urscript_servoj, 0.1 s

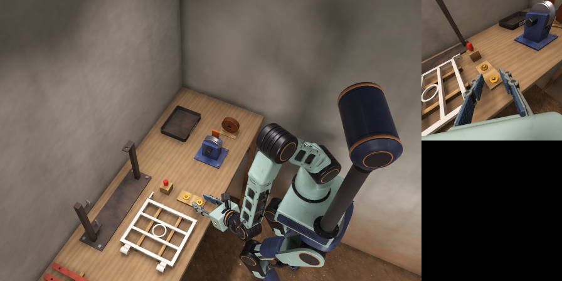R joints -57 37 15 132 -87 67 -13, 369 249 46, 80 -27 -53, -31 -95 0, 46. Torso joints 335. Camera -7 896 1387, 30 -54 -79, -86 -51 3
servoj([-1.0005, 0.6479, 0.2534, 2.3091, -1.5263, 1.1650, -0.2273])
rq_move(170)
set_torso([0.335])

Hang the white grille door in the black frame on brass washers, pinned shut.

servoj([-0.9914, 0.6770, 0.2368, 2.3095, -1.5661, 1.1531, -0.1964])
